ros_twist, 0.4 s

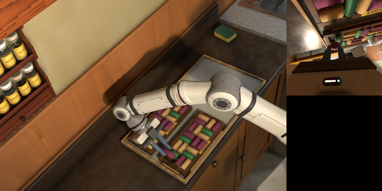R 474 332 981, -63 -19 -75, 11 -98 16, 21. Base. Camera -170 787 2174, 56 -36 -74, -66 -74 -14

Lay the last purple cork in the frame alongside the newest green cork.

twist: {linear: {x: -0.002, y: 0.004, z: -0.011}, angular: {x: 0.00, y: 0.02, z: 0.00}}
gripper: {position: 0.015}
cmd_vel: {linear: {x: 0.000, y: 0.000}, angular: {z: 0.000}}
